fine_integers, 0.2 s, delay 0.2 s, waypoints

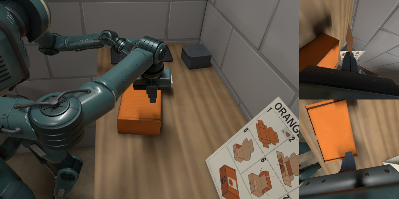R 501 105 148, 4 21 -98, 99 10 7, 0. L 457 315 139, 87 -42 -27, 31 2 95, 0. Base. Camera 552 -490 660, -8 75 -65, 99 14 4
50051,10504,14785,-20159,-22427,-2880,0,45735,31518,13912,15239,11283,6647,9,0,0,0

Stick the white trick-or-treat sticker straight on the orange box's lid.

50053,10503,14797,-20161,-22428,-2888,0,42134,21886,14245,14930,10893,6436,0,22,52,-6
